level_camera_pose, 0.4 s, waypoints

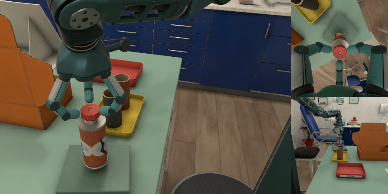R -100 292 373, 0 100 0, 22 0 -98, 45, tips 0 -30 137, 27 15 136, -27 15 136. Base. Camera 1320, 2 56 83, 100 -4 0
R475573343500600500522500402045t500500500i500500500m500500500 B500500500

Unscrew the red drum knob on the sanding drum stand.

R475576343500600500524500403028t500505500i491495500m509495500
